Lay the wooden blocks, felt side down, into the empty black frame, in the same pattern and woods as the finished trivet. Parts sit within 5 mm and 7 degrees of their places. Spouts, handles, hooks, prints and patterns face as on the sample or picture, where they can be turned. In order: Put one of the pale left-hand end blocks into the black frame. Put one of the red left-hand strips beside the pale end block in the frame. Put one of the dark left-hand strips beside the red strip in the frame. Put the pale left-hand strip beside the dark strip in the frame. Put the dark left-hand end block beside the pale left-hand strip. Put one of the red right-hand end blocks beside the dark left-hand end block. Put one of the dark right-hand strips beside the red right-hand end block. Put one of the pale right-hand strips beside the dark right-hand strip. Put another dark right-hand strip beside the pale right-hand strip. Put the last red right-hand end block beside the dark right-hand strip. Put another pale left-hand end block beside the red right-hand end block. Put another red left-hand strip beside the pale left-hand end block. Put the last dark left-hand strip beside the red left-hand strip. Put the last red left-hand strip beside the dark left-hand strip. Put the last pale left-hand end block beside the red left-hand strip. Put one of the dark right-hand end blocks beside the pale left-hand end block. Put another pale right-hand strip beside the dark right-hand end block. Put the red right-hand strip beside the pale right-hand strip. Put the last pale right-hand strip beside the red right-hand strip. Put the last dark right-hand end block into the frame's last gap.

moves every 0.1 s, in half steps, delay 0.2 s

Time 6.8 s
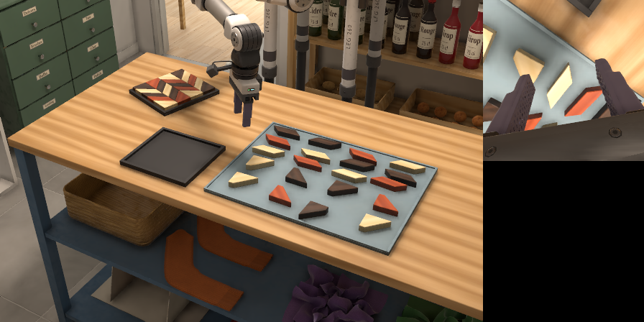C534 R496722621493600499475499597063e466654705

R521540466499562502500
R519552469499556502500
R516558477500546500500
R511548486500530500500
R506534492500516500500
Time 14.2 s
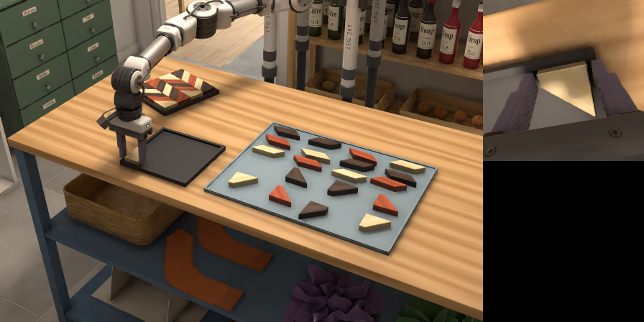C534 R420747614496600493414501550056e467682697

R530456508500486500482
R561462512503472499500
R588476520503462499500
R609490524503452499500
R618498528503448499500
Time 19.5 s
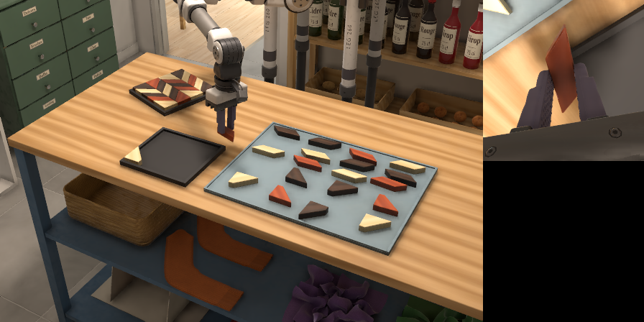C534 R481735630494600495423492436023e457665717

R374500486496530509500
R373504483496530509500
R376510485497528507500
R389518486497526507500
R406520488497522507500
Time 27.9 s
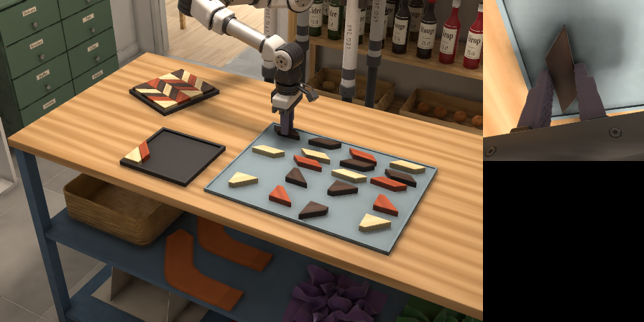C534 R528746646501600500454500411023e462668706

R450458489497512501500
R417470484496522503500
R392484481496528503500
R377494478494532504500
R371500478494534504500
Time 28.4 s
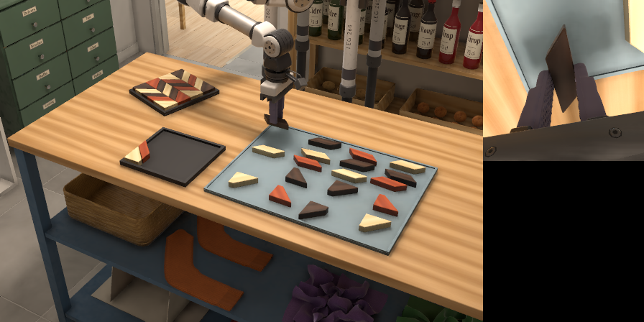C534 R517736644499600498446498416023e459663713

R369502477496534505500e481508544
R369502477495532506500e486510533
R369500477495532506500
R368500478497534507500
R368500478497534507500
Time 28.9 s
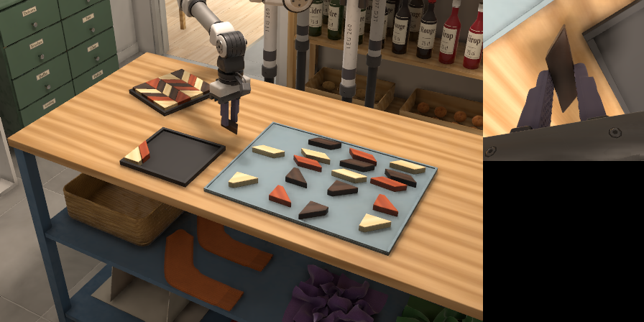C534 R483735639495600495424493436023e454664726

R369504477497534507500
R373510478497532507500
R385516480497528507500
R403520484497524505500
R437518487498516504500
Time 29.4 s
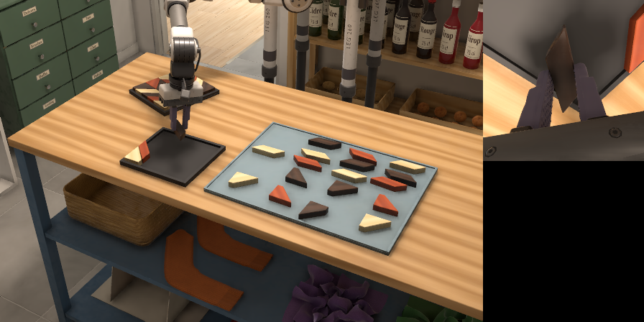C534 R448736634488599495408487463023e453666727

R468514493498508504500
R488506497
hold
R503500499500500500500
hold
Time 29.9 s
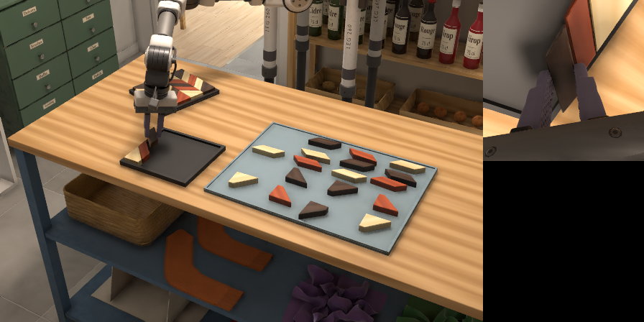C534 R432740632484599495405483475023e454670724

hold
R501504498
R499510497
R498512499
R498510499
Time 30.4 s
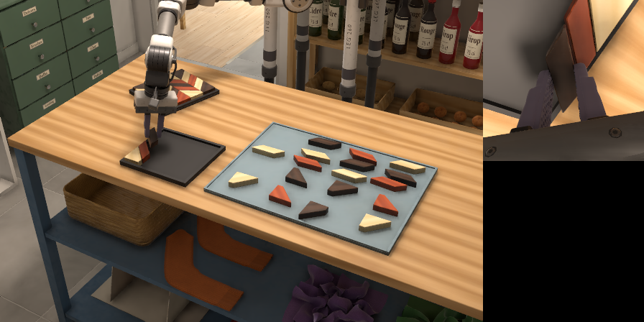C534 R432740632484599495405483475023e454670724

R498510499
R498510499
R498510499
R498510499
R497512501
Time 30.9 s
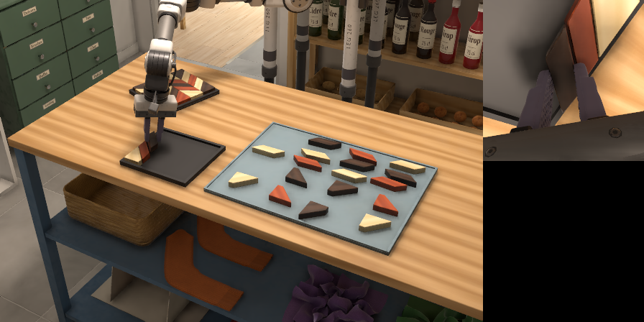C534 R432743632484599495405483475023e454671723

R496512500
R498510499
R500508500
hold
R500504500
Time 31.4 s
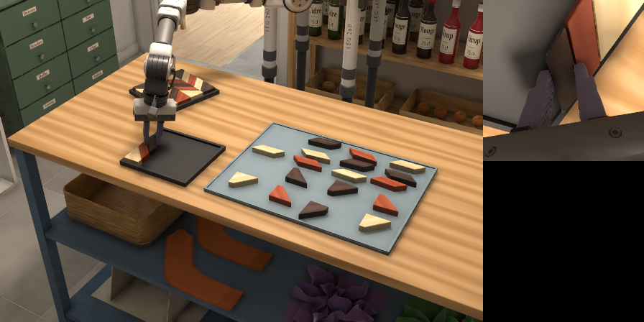C534 R431746632484599495405483475023e454673723

hold
hold
R500500500
hold
hold
hold
R500500500500500500510
R500500500500500500508
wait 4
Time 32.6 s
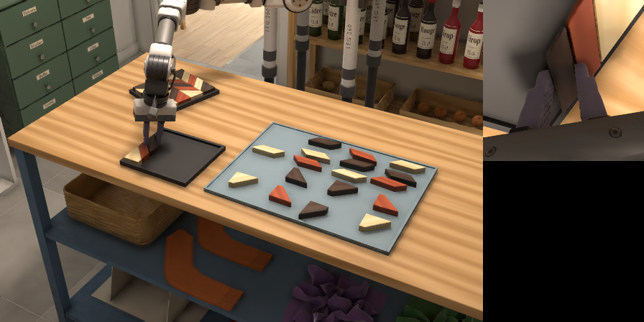C534 R431746632484599495405483475030e454673723

R500498500
R500488500
R503476499
R510464498501498498500
R528460498501494498500
R556464494501488498500
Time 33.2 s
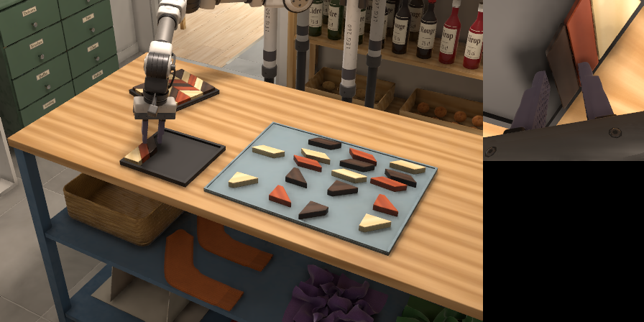C534 R431744632484599495405483475031e454672723

R586476488502482496500
R607488485502476496500
R619498484503474495500
R622500486503474495500
R622500486503474495500
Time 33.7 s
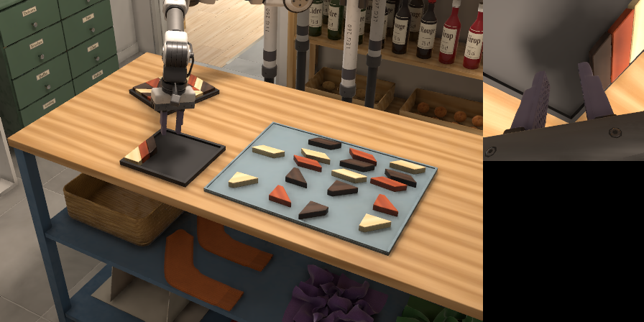C534 R449736629487599494408486463031e455666722

R622500486504472495500
R622502486504472495500
R621500483503472495500
R621500485503474495500
R621500485504474495500
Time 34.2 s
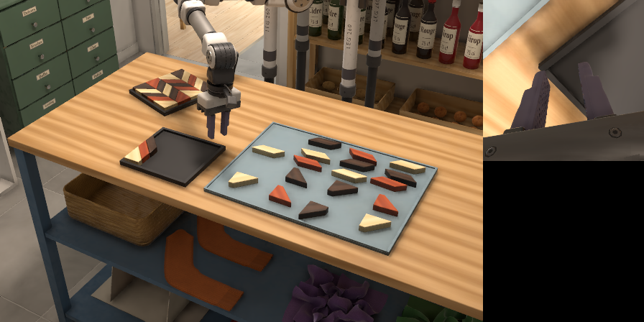C534 R481736624492600495420491441031e459665713

R621500485504474497500
R622500486504472497500
R622502486504472495500
R621506485504474495500
R613512486504476497500
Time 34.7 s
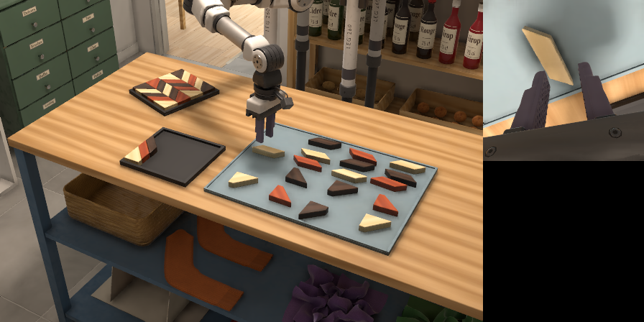C534 R514736620497600496437495422031e468666698

R602516487504476497500
R580518490502482496500
R549516495501490498500
R521510497500494500500
R507504499
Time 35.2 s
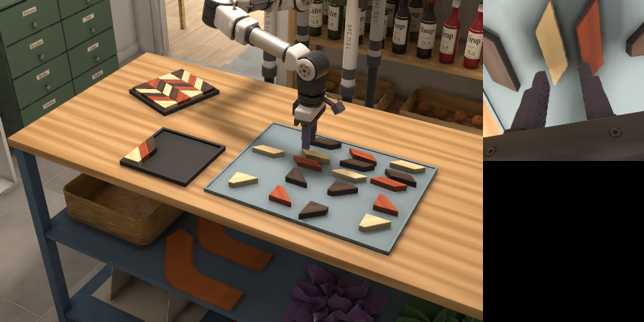C534 R542739616500600500455500411031e482670682

hold
hold
R502510501
R504522502
R502526501
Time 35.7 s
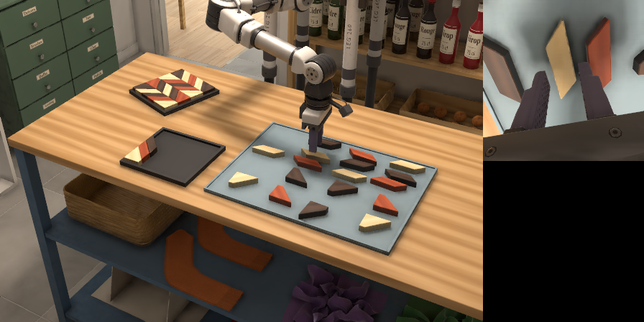C534 R545741615500600500458500409031e484670681

R500520500
R500514500
R500510500
hold
hold
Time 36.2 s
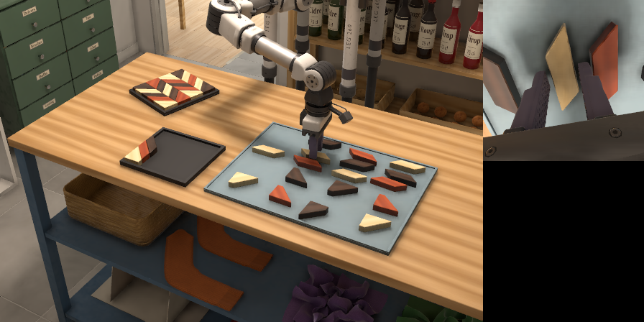C534 R546746615500600500458500409031e484673680

R500500500500502500482
hold
hold
hold
hold
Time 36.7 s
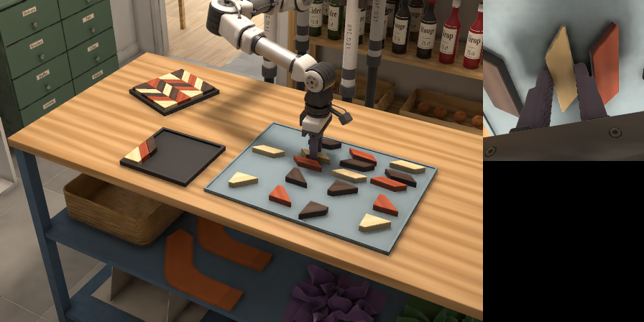C534 R546747615500600500457500410023e484673680

hold
R500488500
R500474500
R493462501
R478456505500504500500
R446458510497512501500
